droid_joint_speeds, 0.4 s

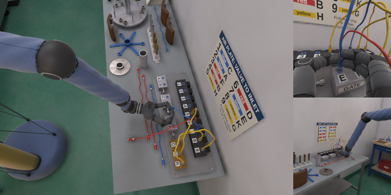R joints -1 85 -75 72 -12 -73 -95, 155 -1212 86, -7 -99 -7, -100 7 5, 1, tips 0 -15 160, 15 7 159, -15 11 160. Torso joints 899. Base. Camera -252 -1130 1041, 46 7 -88, 13 -99 -1

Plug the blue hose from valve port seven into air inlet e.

[-0.01, 0.04, 0.01, 0.05, -0.04, -0.01, 0.04, 1.00, 0.000, 0.000, 0.000, 0.000, 0.000, 0.000, 0.000, 0.000, 0.000, 0.000, 0.000, 0.000, 0.000]
